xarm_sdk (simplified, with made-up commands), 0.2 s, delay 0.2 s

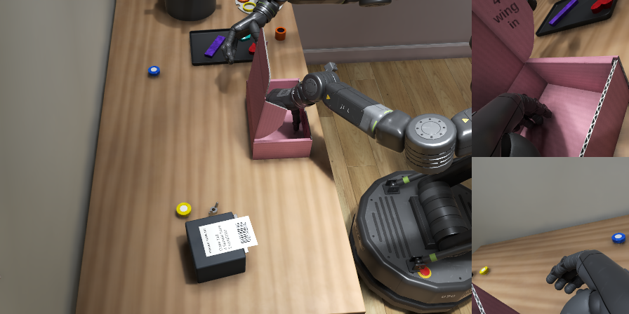R 680 -174 927, 1 86 -50, 100 -2 0, 56, tips 13 13 124, 21 84 125, 4 84 126, -12 86 121, -26 84 111. L 592 -39 816, 2 -1 -100, -80 61 -2, 92, tips 15 7 124, 21 -100 125, 4 -99 125, -13 -100 122, -28 -99 105. Base. Camera 783 906 1836, -5 -62 -78, -100 7 0
right.set_servo_cartesian([680.4, -173.7, 926.7, -179.6, -59.8, 88.7])
right.set_gripper_position(495)
right.move_thumb(12.7, 13.3, 124.4)
right.move_index(20.8, 84.3, 125.3)
right.move_middle(3.6, 84.2, 125.6)
right.move_ring(-12.2, 85.5, 121.4)
right.move_little(-26.4, 83.5, 110.7)
left.set_servo_cartesian([592.3, -39.2, 815.8, -178.7, 0.0, -127.3])
left.set_gripper_position(816)
left.move_thumb(14.7, 7.4, 124.0)
left.move_index(21.4, -100.1, 125.3)
left.move_middle(3.9, -99.5, 125.0)
left.move_ring(-12.9, -100.4, 121.9)
left.move_little(-27.7, -98.7, 105.3)
base.move(0.0, 0.0, 0.0)

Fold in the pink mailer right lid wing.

right.set_servo_cartesian([676.9, -126.2, 940.9, -179.5, -60.1, 88.9])
right.set_gripper_position(563)
right.move_thumb(16.7, 5.6, 124.3)
right.move_index(20.7, 84.0, 125.3)
right.move_middle(3.5, 84.4, 125.7)
right.move_ring(-12.2, 85.3, 121.4)
right.move_little(-27.5, 86.6, 109.4)
left.set_servo_cartesian([590.3, -35.9, 801.2, -179.9, -0.2, -127.2])
left.set_gripper_position(813)
left.move_thumb(14.8, 3.3, 125.9)
left.move_middle(3.0, -107.5, 126.0)
left.move_ring(-12.8, -100.6, 121.8)
left.move_little(-27.2, -99.5, 105.1)
